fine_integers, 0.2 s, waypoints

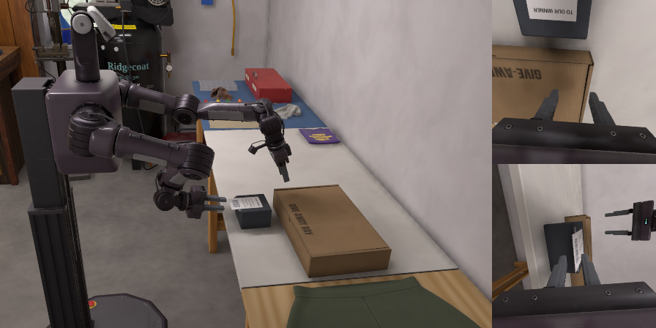R 470 -40 82, 97 13 -22, 22 1 98, 24. L 708 14 159, 31 1 -95, -1 100 0, 50. Base. Camera 287 -1395 902, 17 88 -43, 98 -17 4
46972,-3973,8155,13093,14720,11979,2375,70809,1378,15896,-70,28255,66,5039,0,0,0

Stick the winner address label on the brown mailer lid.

47763,-3846,7967,12685,14446,12259,2375,70819,1367,15932,-67,28258,68,5039,9,-3,1
